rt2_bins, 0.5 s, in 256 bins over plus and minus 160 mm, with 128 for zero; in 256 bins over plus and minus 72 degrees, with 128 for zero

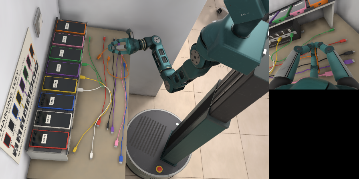R 518 -89 79, 86 33 -39, -2 -74 -68, 0, tips 0 -5 154, 7 4 155, -7 4 155. Base. Camera 205 733 1228, 7 -49 -87, -89 -41 17

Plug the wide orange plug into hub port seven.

0 127 126 109 125 135 127 255 128 128 128 128 128 128 128 128 128 128 128 128
